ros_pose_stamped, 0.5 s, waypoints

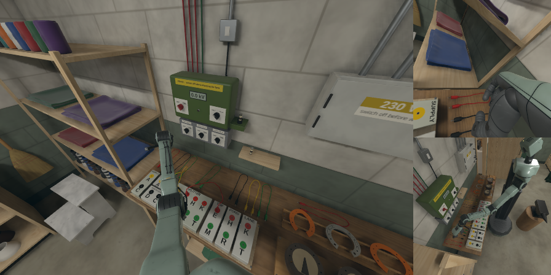R 632 -538 171, -1 -2 -100, 76 -65 0, 17, tips 22 31 129, 23 81 130, 8 53 89, -13 48 79. Base. Head -62 38. Camera 67 -77 839, 37 -70 -62, -88 -47 0
pose: {position: {x: 0.6318, y: -0.5378, z: 0.1709}, orientation: {x: 0.908, y: 0.420, z: -0.008, w: 0.005}}
gripper: {position: 0.0165}
thumb: {thumb_x: 0.0223, thumb_y: 0.0313, thumb_z: 0.1287}
index: {index_x: 0.0230, index_y: 0.0813, index_z: 0.1302}
middle: {middle_x: 0.0083, middle_y: 0.0525, middle_z: 0.0890}
ring: {ring_x: -0.0134, ring_y: 0.0483, ring_z: 0.0793}
base: {forward: 0.0000, left: 0.0000, turn_left: 0.000}
head: {pan: -1.083, tilt: 0.664}

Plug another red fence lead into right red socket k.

pose: {position: {x: 0.6340, y: -0.5377, z: 0.1686}, orientation: {x: 0.907, y: 0.420, z: -0.016, w: 0.007}}
gripper: {position: 0.0170}
thumb: {thumb_x: 0.0226, thumb_y: 0.0311, thumb_z: 0.1287}
index: {index_x: 0.0226, index_y: 0.0808, index_z: 0.1310}
middle: {middle_x: 0.0083, middle_y: 0.0526, middle_z: 0.0889}
ring: {ring_x: -0.0134, ring_y: 0.0483, ring_z: 0.0794}
base: {forward: 0.0876, left: 0.0000, turn_left: 0.000}
